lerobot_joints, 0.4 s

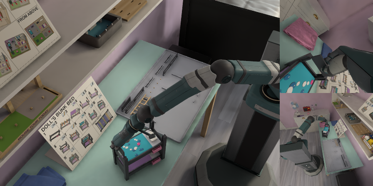R joints 44 63 61 15 -26, 613 -527 239, -9 -28 -96, 92 -39 3, 0, tips 16 40 124, 24 55 125, 7 53 125. Torso joints 757. Base. Camera 1237 -29 1508, -57 -34 -75, -51 86 -1
{"j1.pos": 43.5, "j2.pos": 62.7, "j3.pos": 60.6, "j4.pos": 14.8, "j5.pos": -25.8, "grip.pos": 0, "thumb_x.pos": 15.8, "thumb_y.pos": 39.5, "thumb_z.pos": 124.1, "index_x.pos": 23.6, "index_y.pos": 54.5, "index_z.pos": 125.0, "middle_x.pos": 7.2, "middle_y.pos": 53.4, "middle_z.pos": 124.9, "t1.pos": 757.1, "forward.pos": 0.0, "left.pos": 0.0, "turn_left.pos": 0.0}

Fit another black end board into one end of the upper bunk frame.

{"j1.pos": 43.5, "j2.pos": 65.7, "j3.pos": 59.8, "j4.pos": 12.6, "j5.pos": -25.8, "grip.pos": 0, "thumb_x.pos": 17.4, "thumb_y.pos": 59.5, "thumb_z.pos": 116.0, "index_x.pos": 22.0, "index_y.pos": 47.4, "index_z.pos": 122.1, "middle_x.pos": 5.1, "middle_y.pos": 40.2, "middle_z.pos": 117.8, "t1.pos": 757.1, "forward.pos": -0.1, "left.pos": 0.0, "turn_left.pos": 0.0}
